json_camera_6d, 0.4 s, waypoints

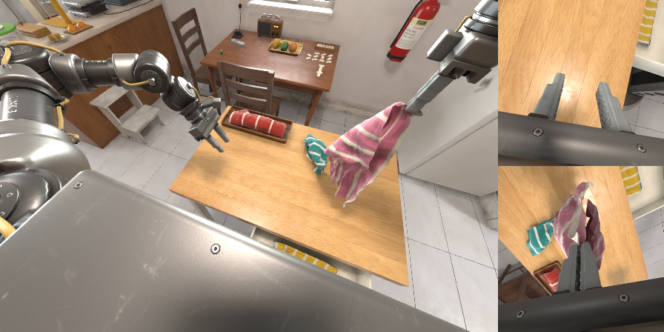R 339 -124 338, -8 59 81, -56 64 -52, 2. L -94 -80 604, 54 62 58, -30 78 -55, 41. Base. Camera 1520, 0 -54 -84
{"right": {"position": [0.339, -0.124, 0.338], "rotation": [0.826, 0.492, -0.275, -0.558, 0.644, -0.524], "gripper": 0.002}, "left": {"position": [-0.094, -0.080, 0.604], "rotation": [0.790, -0.124, -0.600, -0.298, 0.779, -0.552], "gripper": 0.041}, "base": [0.000, 0.000, 0.000]}

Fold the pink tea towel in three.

{"right": {"position": [0.275, -0.137, 0.324], "rotation": [0.834, 0.486, -0.263, -0.545, 0.647, -0.533], "gripper": 0.001}, "left": {"position": [-0.094, -0.080, 0.605], "rotation": [0.793, -0.122, -0.597, -0.295, 0.780, -0.552], "gripper": 0.041}, "base": [0.000, 0.000, 0.000]}
